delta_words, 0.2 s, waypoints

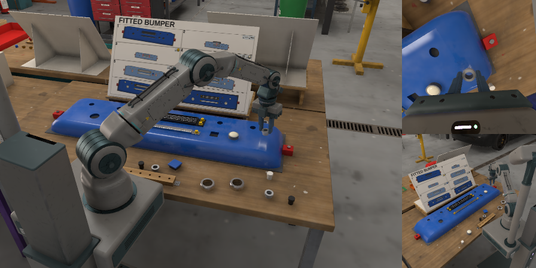R 269 766 1133, 6 100 -4, 79 -7 -60, 31. Base. Camera 890, 0 57 82, 100 0 0

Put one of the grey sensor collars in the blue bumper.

R left 19 up 2 away 49 ccw 1 close 31 B500500500
